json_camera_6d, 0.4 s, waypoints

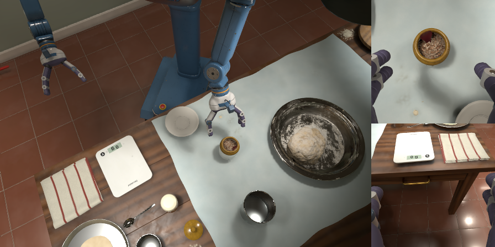R -485 -156 1008, 37 92 9, -91 38 -19, 126, tips 0 -75 146, 12 74 147, -12 74 147. L 150 14 934, 21 81 55, -94 32 -10, 107, tips 0 63 145, 12 -61 147, -12 -61 147. Camera 997, -5 -44 -90
{"right": {"position": [-0.485, -0.156, 1.008], "rotation": [0.206, 0.010, -0.979, -0.905, 0.382, -0.186], "gripper": 0.126, "thumb": [0.000, -0.075, 0.146], "index": [0.012, 0.074, 0.147], "middle": [-0.012, 0.074, 0.147]}, "left": {"position": [0.150, 0.014, 0.934], "rotation": [0.253, 0.494, -0.832, -0.944, 0.315, -0.100], "gripper": 0.107, "thumb": [0.000, 0.063, 0.145], "index": [0.012, -0.061, 0.147], "middle": [-0.012, -0.061, 0.147]}}

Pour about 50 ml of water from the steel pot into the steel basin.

{"right": {"position": [-0.484, -0.155, 1.008], "rotation": [0.206, 0.010, -0.979, -0.905, 0.382, -0.187], "gripper": 0.126, "thumb": [0.000, -0.075, 0.146], "index": [0.012, 0.074, 0.147], "middle": [-0.012, 0.074, 0.147]}, "left": {"position": [0.152, 0.019, 0.938], "rotation": [0.252, 0.495, -0.831, -0.944, 0.315, -0.099], "gripper": 0.093, "thumb": [0.000, 0.056, 0.145], "index": [0.012, -0.054, 0.147], "middle": [-0.012, -0.054, 0.147]}}
